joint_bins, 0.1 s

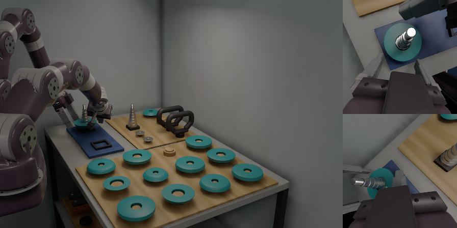R joints -50 61 17 49 65 16 -64, 465 378 61, 26 69 -68, 85 -49 -18, 0. L joints 53 20 37 97 48 33 -125, 357 432 54, 36 -20 -91, -49 -87 0, 88. Torso joints 673. Base. Camera 24 -967 579, 48 81 -33, 86 -51 1

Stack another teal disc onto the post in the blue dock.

129 123 130 131 128 129 127 0 127 120 121 133 119 135 141 238 128 128 128 128
